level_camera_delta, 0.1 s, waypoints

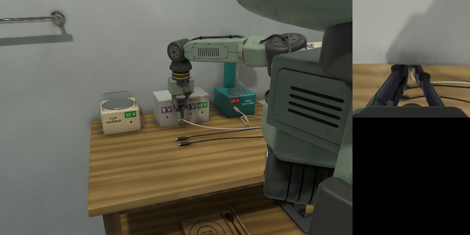R 5 400 959, -2 100 8, 96 0 27, 12. Base. Camera 458, -1 39 92, 100 3 0

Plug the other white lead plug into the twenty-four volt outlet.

R497500509501502500488 B500500500
